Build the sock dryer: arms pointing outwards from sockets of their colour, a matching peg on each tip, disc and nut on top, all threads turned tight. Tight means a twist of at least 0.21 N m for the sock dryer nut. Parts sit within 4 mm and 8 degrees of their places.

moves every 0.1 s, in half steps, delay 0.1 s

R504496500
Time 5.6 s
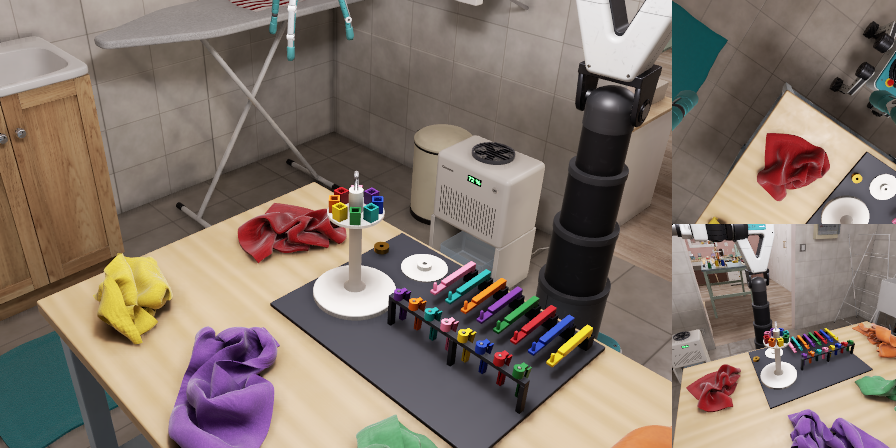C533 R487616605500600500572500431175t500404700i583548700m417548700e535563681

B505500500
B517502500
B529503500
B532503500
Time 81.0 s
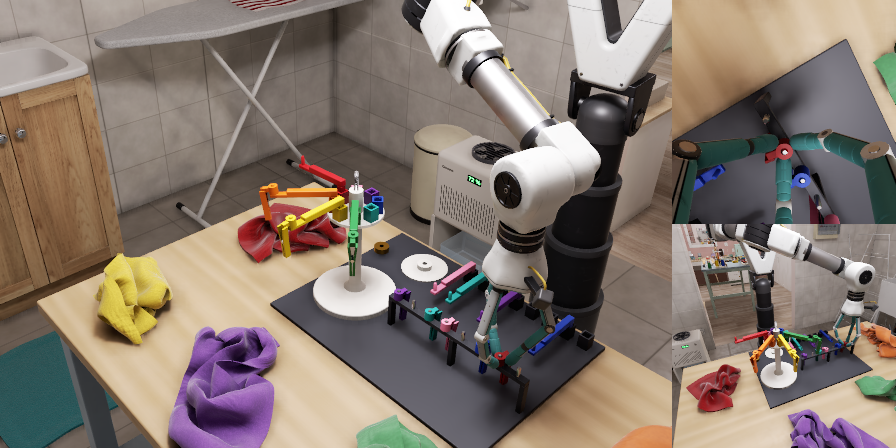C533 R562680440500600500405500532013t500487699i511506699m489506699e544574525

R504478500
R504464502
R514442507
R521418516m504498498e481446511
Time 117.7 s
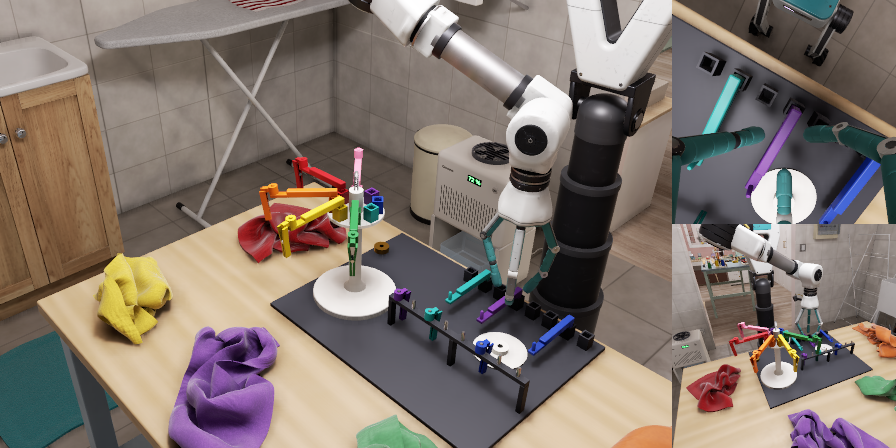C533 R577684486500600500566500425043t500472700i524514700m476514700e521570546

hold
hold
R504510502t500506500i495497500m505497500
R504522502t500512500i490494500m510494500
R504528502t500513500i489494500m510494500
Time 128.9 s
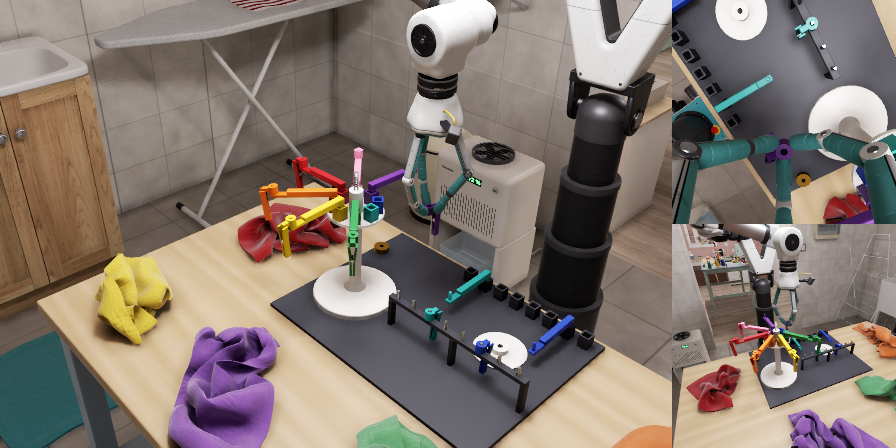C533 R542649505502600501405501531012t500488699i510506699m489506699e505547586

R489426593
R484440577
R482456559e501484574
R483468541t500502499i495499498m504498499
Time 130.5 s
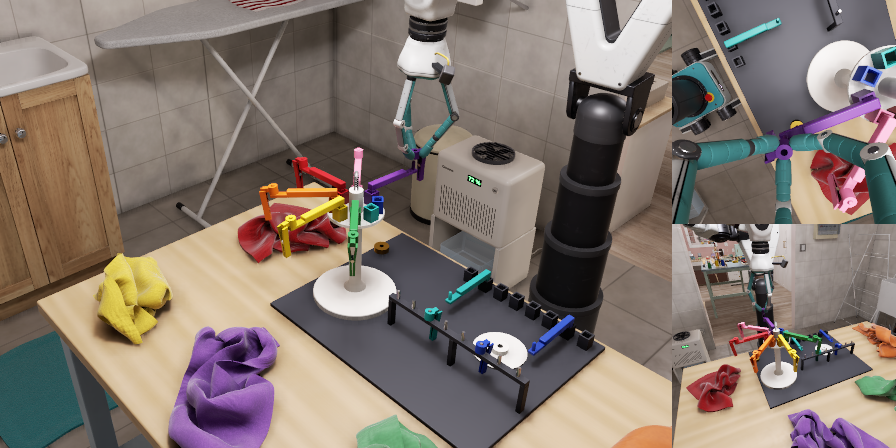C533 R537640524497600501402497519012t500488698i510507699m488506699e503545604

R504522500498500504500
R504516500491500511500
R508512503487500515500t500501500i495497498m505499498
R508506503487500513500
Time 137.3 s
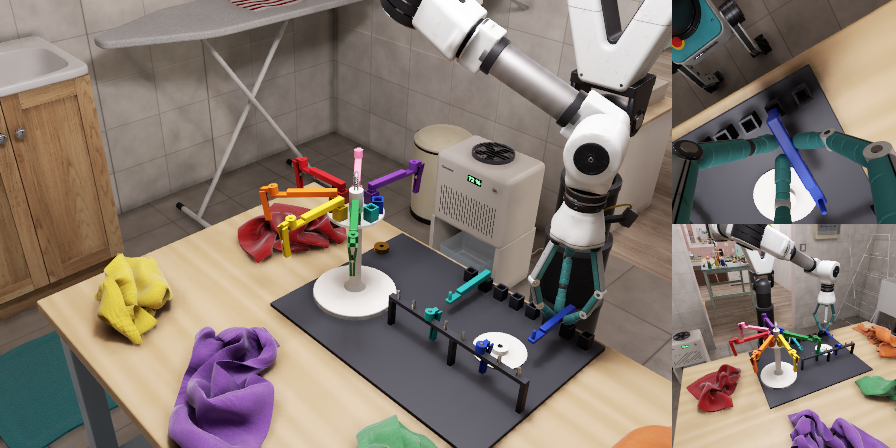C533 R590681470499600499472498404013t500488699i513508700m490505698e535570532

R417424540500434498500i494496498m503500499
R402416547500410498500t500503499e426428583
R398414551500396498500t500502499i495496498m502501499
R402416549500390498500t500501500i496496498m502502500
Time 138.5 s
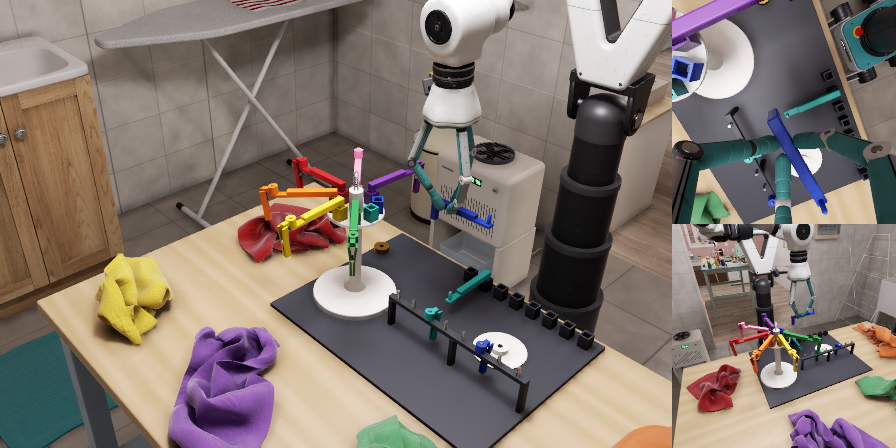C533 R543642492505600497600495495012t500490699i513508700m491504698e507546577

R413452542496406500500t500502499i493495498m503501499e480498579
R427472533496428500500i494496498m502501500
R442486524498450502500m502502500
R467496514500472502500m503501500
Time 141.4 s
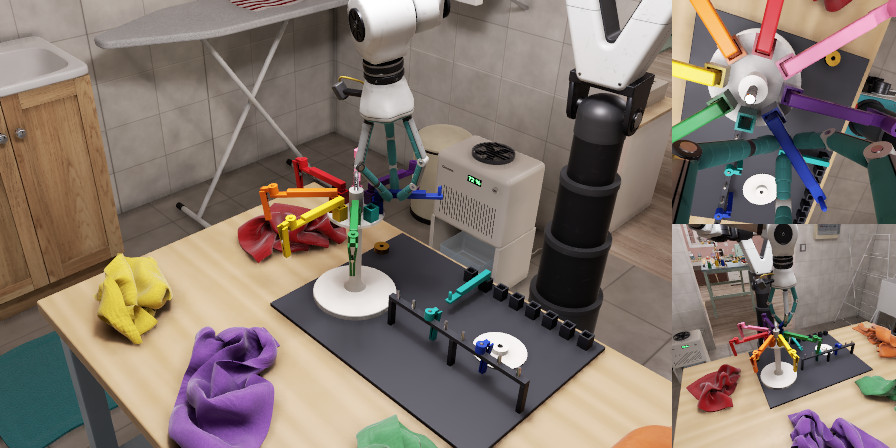C533 R527645499512599504588488546013t500489698i513509700m490505698e504551584

Ri492495497
hold
Ri493496497
Rt500501500i497498499m502501500
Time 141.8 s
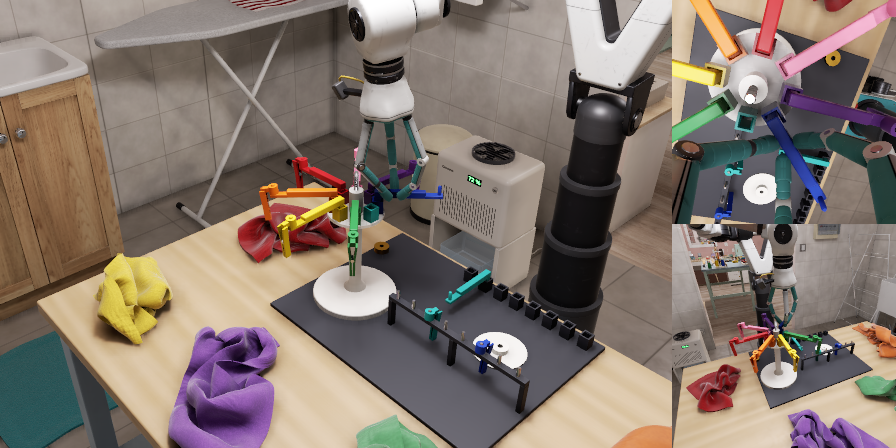C533 R527645499512599504588488546012t500489699i513508700m490505698e504550584

R504496498t500501500i500500501m500501500
R506490498t500499500i501500500m499501500
R510484499t500498500i501501500m498501500
R514474501t500497500i501501499m498501500
R516466501t500497500i502501500m497502500
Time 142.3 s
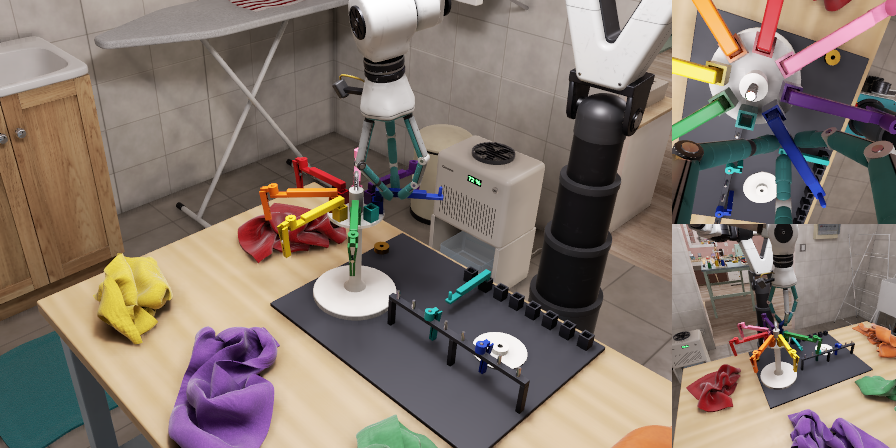C533 R527644499512599504588488546015t500488699i515509700m489506699e505550584

R523464484500496500500t500491500i506503499m492505500
R535468452500492502500t500488500i508504500m490506501
R548490419498486506500i506503500e524494419
R559522398495480510500t500495500e534506394
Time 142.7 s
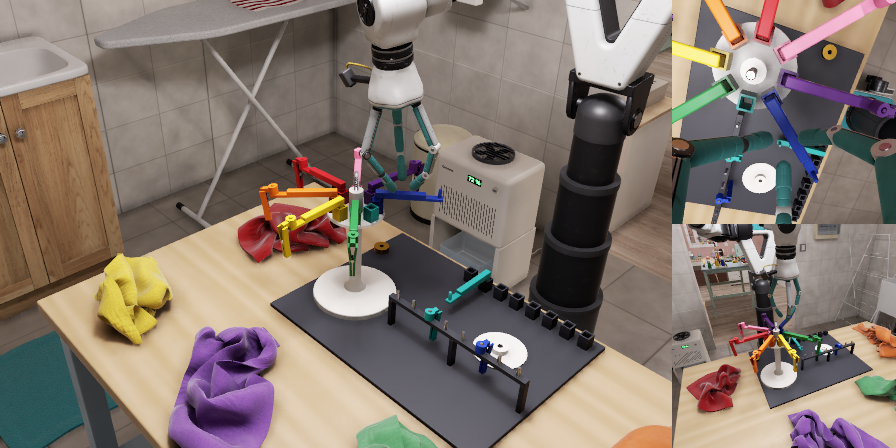C533 R530639497512599504587488548031t500479699i520512699m482510699e506548582

R564554390493476512500m498502500e538524388
R566574390493474514500e544538387
R564584394493476512500m499501500e548548393
R561590398493480510500
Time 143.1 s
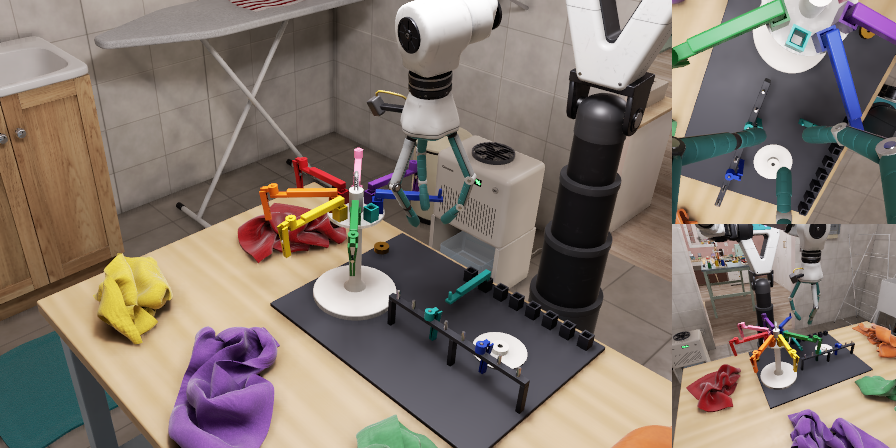C533 R541647476504600502580495560040t500474699i523513700m477513699e515552557

R559592400495486508500
R559592402
R555584410
R548570421e565556428
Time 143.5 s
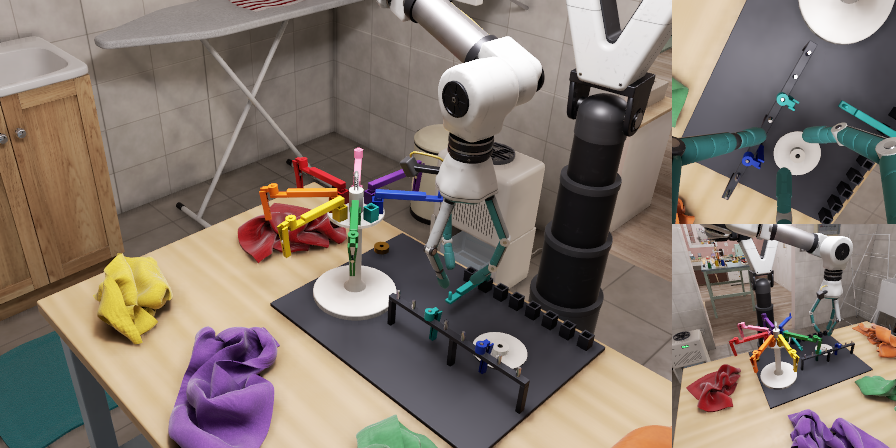C533 R549661461500600501575499566040t500474699i523513700m477513699e523561544

R536554438
R527540452
R518528469
R511516483
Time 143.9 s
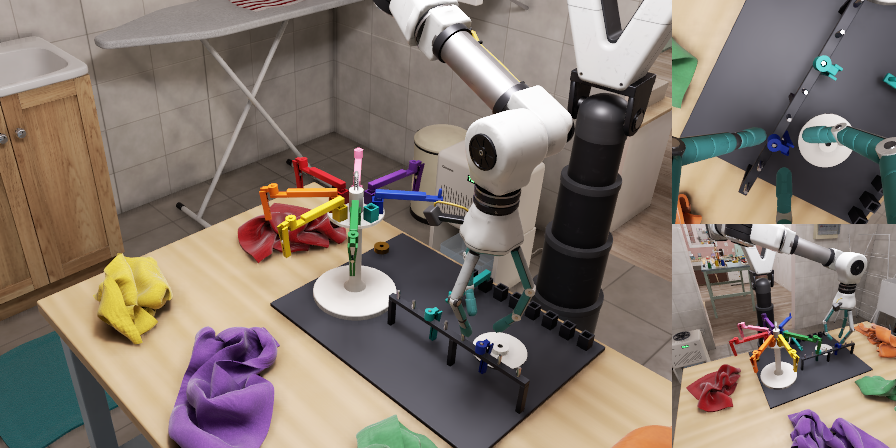C533 R556672449500600501575499566040t500474699i523513700m477513699e533570533

R506504494
hold
hold
R502510500t500505500i495497500m505497500
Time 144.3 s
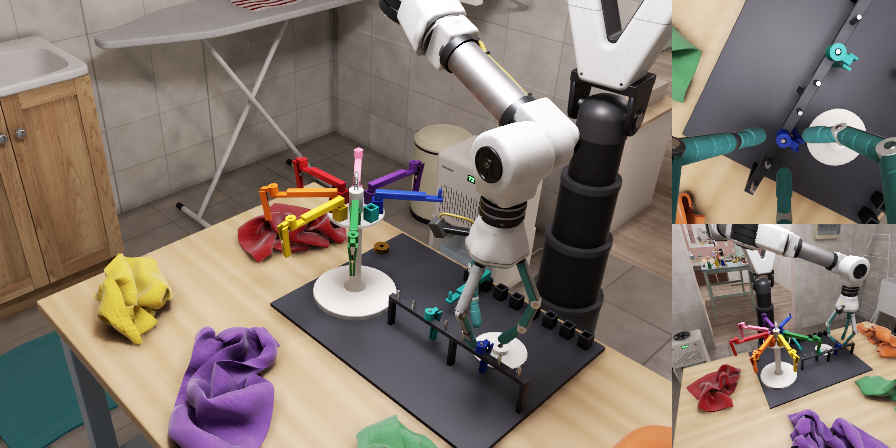C533 R557674447500600500575500566040t500474699i523513700m477513699e535571531

R502524498t500511500i490494500m510494500
R502532498t500511500i489494500m510494500
R502528500t500502500i497498499m503498499
R502516500t500505498i492495497m507496497
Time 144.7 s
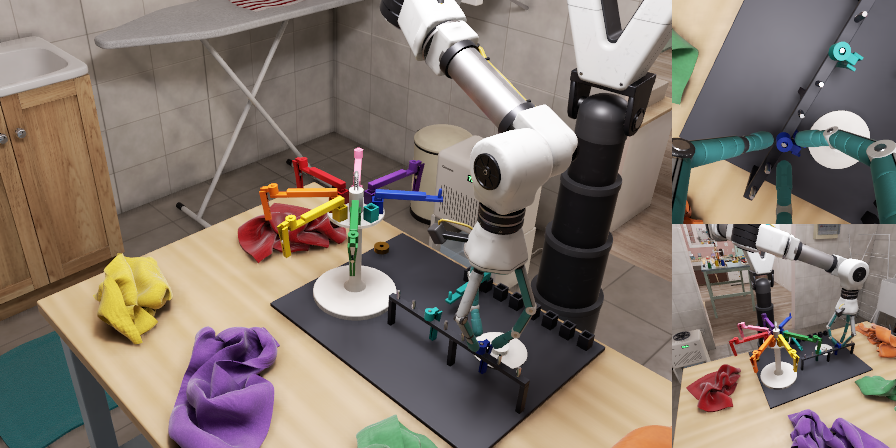C533 R557678447500600500575500566021t500484699i514509700m486508700e536574531

Rt500499500i499499500m500499500
R504502500t500505499i494497499m505497499
R504498500t500504499i494497498m505497499
R504496500t500504499i495497498m505498499
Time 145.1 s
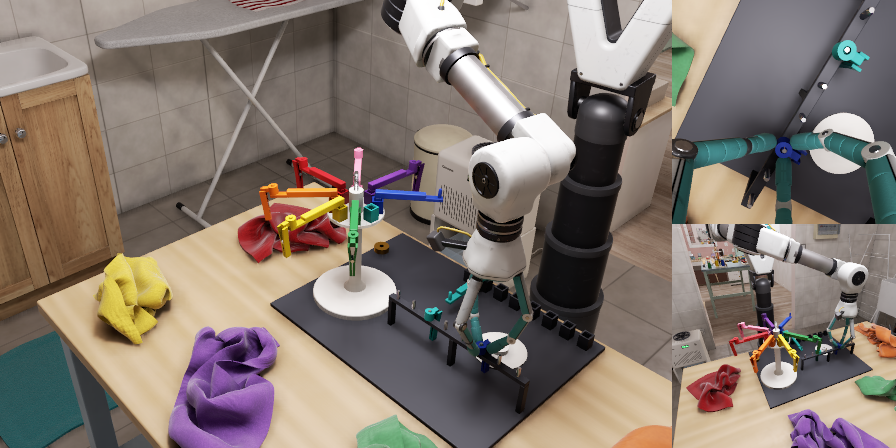C533 R557680447500600500575500566015t500485699i511507699m489506698e536575531

R504490500t500502500i496498499m503499500
R504480500
R502468504m503499499
R498456522500508500500e477464518
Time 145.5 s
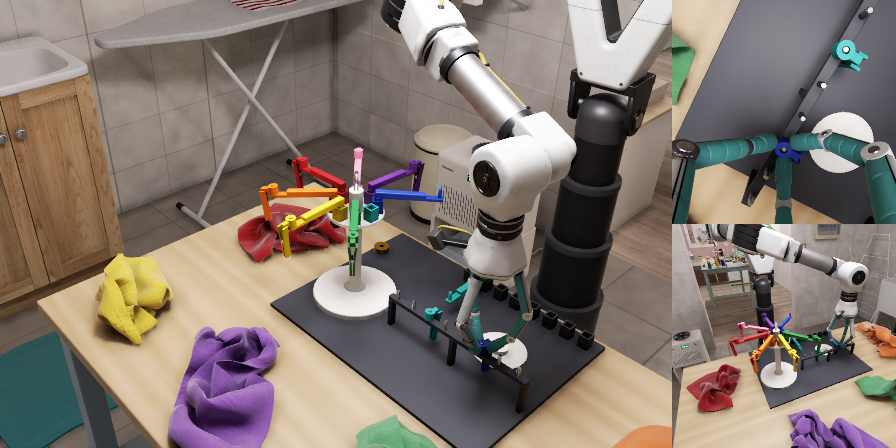C533 R557679447500600500575500566013t500486699i511506699m490506699e536575531

R493444546500518500500
R487432573500540498500
R485420593500558498500
R482412607500574496500e425428591
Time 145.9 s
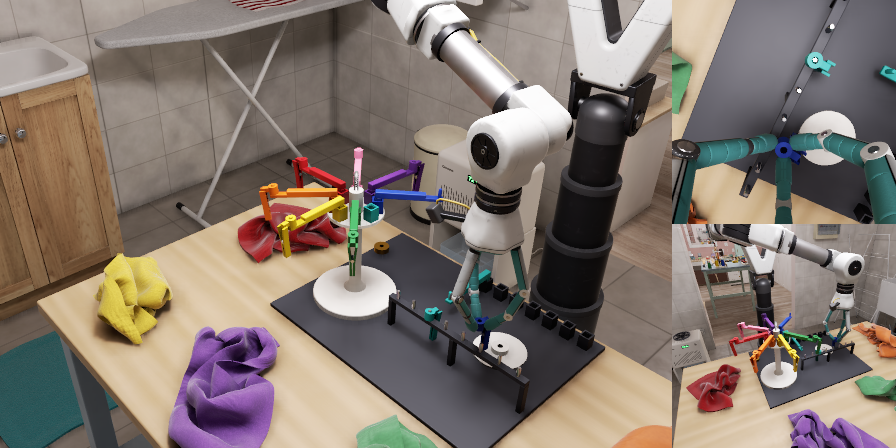C533 R555669455500600500584500555013t500486699i511506699m489506699e526564540

R482410613502582496500i496497498e431426599
R482408613502580496500t500503499i495497498m504498498e438426604
R482410613504572496500m505498498
R482410611504552496500
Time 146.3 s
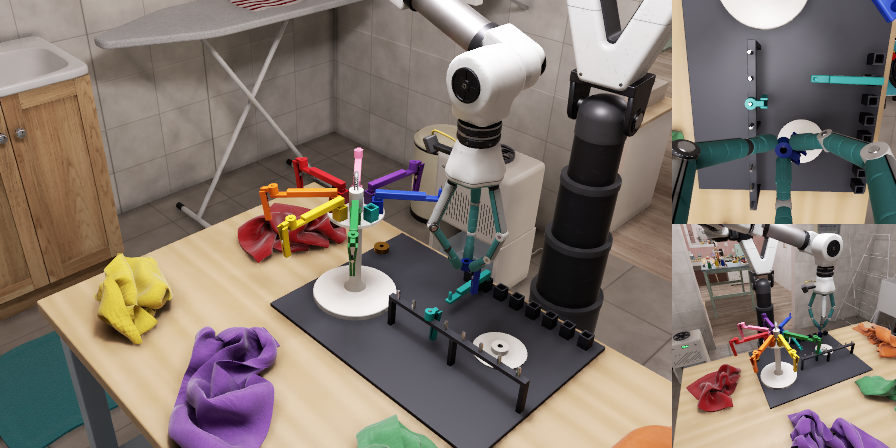C533 R552654474502600498599498512012t500486699i511506699m490505698e515551558

R484414609i495497498
R487422597502512498500
R490434582e478464585
R492448562e487470563
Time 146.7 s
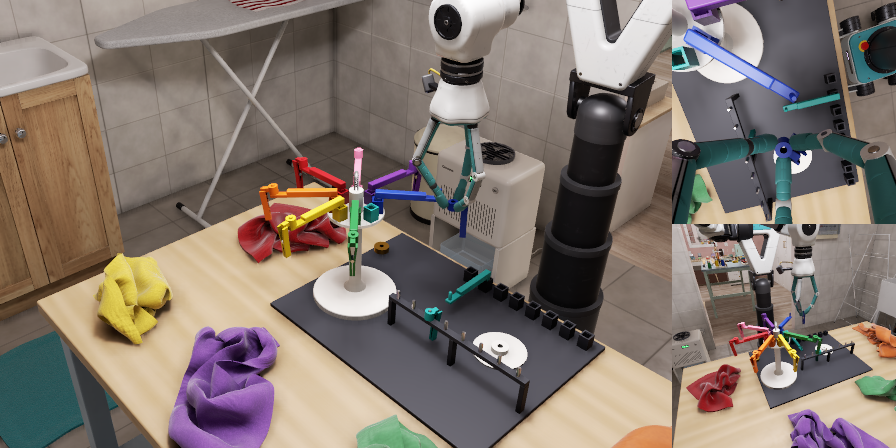C533 R549641490503600499600496495012t500487699i511506699m490505698e509545571

R495462546t500502499i497498499m503500499
R498476528
hold
Ri496498499m503499499
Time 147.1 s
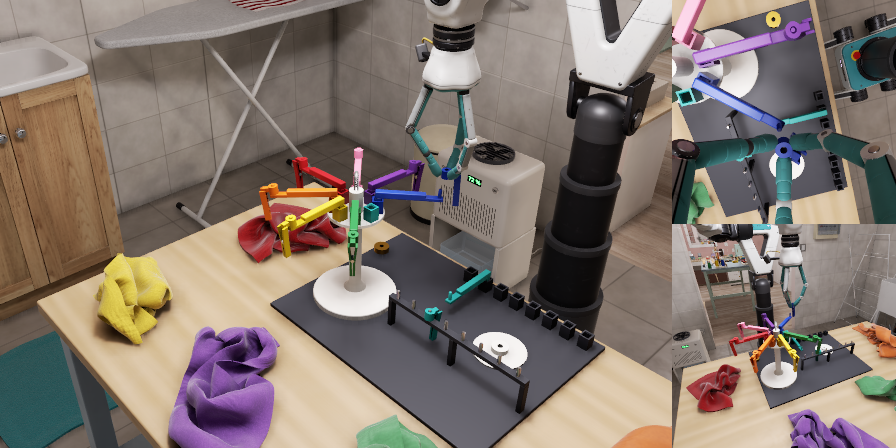C533 R547634499504600499600496494013t500487698i511506699m490506698e508541581

hold
hold
R502510498504494504500
R500522498505490508500
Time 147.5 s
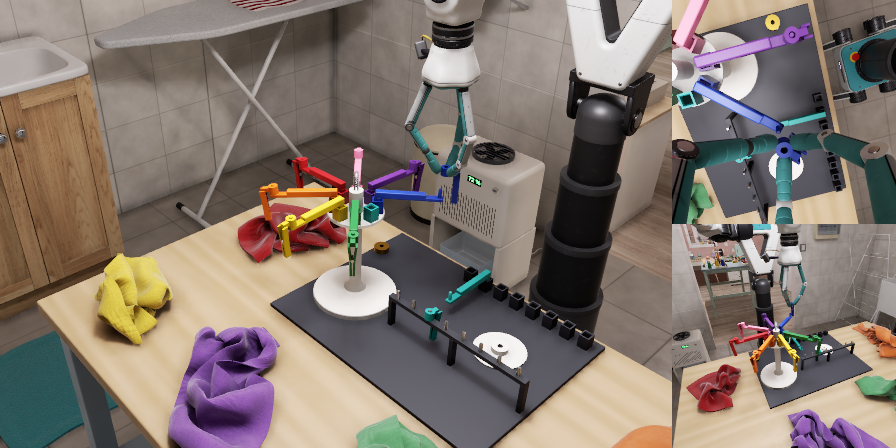C533 R547634500504600500600496494013t500487698i511506699m490506698e508540581

R500532498505490510500
R500532498
R502526500
R502522500500498502500
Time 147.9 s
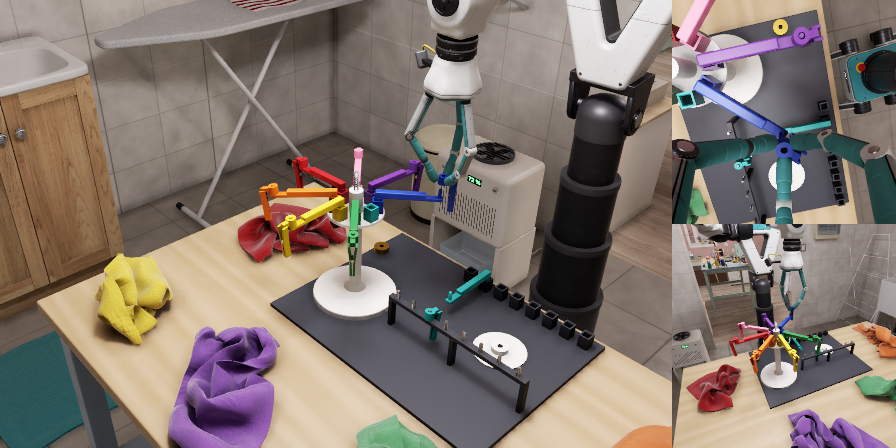C533 R546639499499600502600501499013t500487698i511506699m490506698e508542577

R502522500500498502500
R504522500500498504500
R506516500501500512500
R508510501501500520500
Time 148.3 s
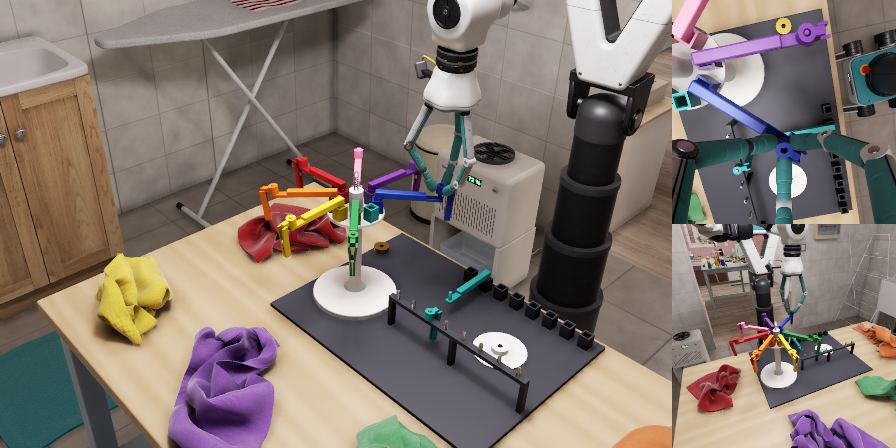C533 R546642499498600502600502500013t500487698i511506699m490506698e508544576

R508504499501500518500e512486477
hold
hold
hold
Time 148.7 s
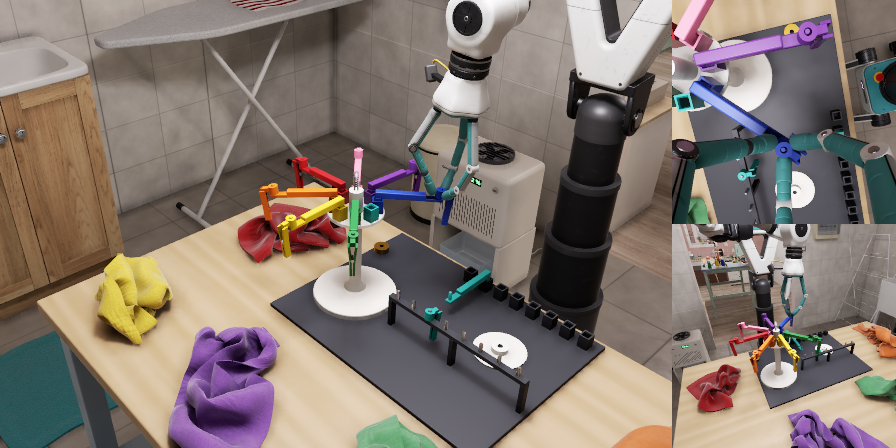C533 R546644499489599503599511500013t500486698i511506699m490506698e510542572

Rt500501500i497499499m502499500
Ri499499500m501500500
Rt500499500i501500500m499500500
Rm499501500
